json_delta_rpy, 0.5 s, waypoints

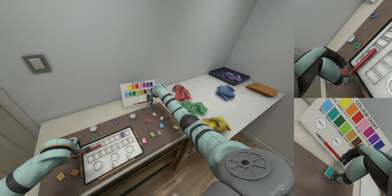R 654 -404 78, 0 0 -100, 99 -13 0, 37, tips 13 15 104, 18 64 105, 4 64 105. L 477 100 99, 0 1 -100, -100 0 0, 27, tips 13 -19 104, 17 -59 105, 4 -59 105. Base. Camera 114 -45 627, 67 -41 -62, -49 -87 4

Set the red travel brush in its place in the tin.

{"right": {"position": {"x": 0.1, "y": -0.3, "z": -0.2}, "grip": 0.45, "thumb": {"thumb_x": 0.1, "thumb_y": -0.1, "thumb_z": 0.0}, "index": {"index_x": 0.0, "index_y": -0.3, "index_z": 0.0}, "middle": {"middle_x": 0.1, "middle_y": -0.7, "middle_z": -0.3}}, "left": {"position": {"x": 21.7, "y": -38.7, "z": -46.2}, "rotation": {"roll": 7.0, "pitch": -0.2, "yaw": 5.4}, "grip": 0.34, "thumb": {"thumb_x": 0.1, "thumb_y": 0.4, "thumb_z": 0.0}, "index": {"index_x": 0.0, "index_y": -0.5, "index_z": -0.2}}}
